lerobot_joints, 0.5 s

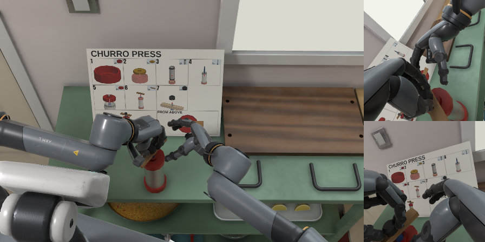R joints 31 56 -65 114 30 -15 90, 508 13 205, -15 80 -58, 98 19 0, 88, tips 17 -5 123, 28 99 125, 6 99 125, -13 40 66. L joints 51 64 -77 136 27 -64 70, 459 55 228, 0 1 -100, -91 42 0, 19, tips 17 -29 123, 25 -64 125, 6 -65 125, -13 -42 57. Torso joints 781. Base. Camera -59 -193 1223, 52 17 -84, 31 -95 0
{"right_j1.pos": 31.4, "right_j2.pos": 55.7, "right_j3.pos": -65.4, "right_j4.pos": 114.2, "right_j5.pos": 29.9, "right_j6.pos": -15.0, "right_j7.pos": 90.3, "right_grip.pos": 92, "right_thumb_x.pos": 16.7, "right_thumb_y.pos": -5.4, "right_thumb_z.pos": 123.4, "right_index_x.pos": 28.4, "right_index_y.pos": 99.1, "right_index_z.pos": 124.7, "right_middle_x.pos": 5.6, "right_middle_y.pos": 99.0, "right_middle_z.pos": 124.5, "right_ring_x.pos": -13.1, "right_ring_y.pos": 40.3, "right_ring_z.pos": 66.3, "left_j1.pos": 50.7, "left_j2.pos": 63.8, "left_j3.pos": -76.7, "left_j4.pos": 135.9, "left_j5.pos": 26.7, "left_j6.pos": -64.4, "left_j7.pos": 70.5, "left_grip.pos": 20, "left_thumb_x.pos": 17.1, "left_thumb_y.pos": -29.1, "left_thumb_z.pos": 123.3, "left_index_x.pos": 25.1, "left_index_y.pos": -64.0, "left_index_z.pos": 124.6, "left_middle_x.pos": 5.6, "left_middle_y.pos": -65.3, "left_middle_z.pos": 124.6, "left_ring_x.pos": -13.5, "left_ring_y.pos": -41.8, "left_ring_z.pos": 56.6, "t1.pos": 781.4, "forward.pos": 0.0, "left.pos": 0.0, "turn_left.pos": 0.0}

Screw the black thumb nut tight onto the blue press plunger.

{"right_j1.pos": 31.3, "right_j2.pos": 55.9, "right_j3.pos": -65.3, "right_j4.pos": 114.5, "right_j5.pos": 29.9, "right_j6.pos": -15.1, "right_j7.pos": 90.4, "right_grip.pos": 92, "right_thumb_x.pos": 16.3, "right_thumb_y.pos": -5.6, "right_thumb_z.pos": 123.1, "right_index_x.pos": 28.4, "right_index_y.pos": 99.0, "right_index_z.pos": 124.7, "right_middle_x.pos": 5.6, "right_middle_y.pos": 98.7, "right_middle_z.pos": 124.9, "right_ring_x.pos": -13.4, "right_ring_y.pos": 40.5, "right_ring_z.pos": 65.5, "left_j1.pos": 65.5, "left_j2.pos": 71.6, "left_j3.pos": -82.8, "left_j4.pos": 130.7, "left_j5.pos": 69.7, "left_j6.pos": -36.3, "left_j7.pos": 9.2, "left_grip.pos": 4, "left_thumb_x.pos": 19.1, "left_thumb_y.pos": -48.9, "left_thumb_z.pos": 116.3, "left_index_x.pos": 24.1, "left_index_y.pos": -54.1, "left_index_z.pos": 121.5, "left_middle_x.pos": 5.6, "left_middle_y.pos": -54.3, "left_middle_z.pos": 119.9, "left_ring_x.pos": -13.3, "left_ring_y.pos": -42.7, "left_ring_z.pos": 56.3, "t1.pos": 780.0, "forward.pos": 0.0, "left.pos": 0.0, "turn_left.pos": 0.0}
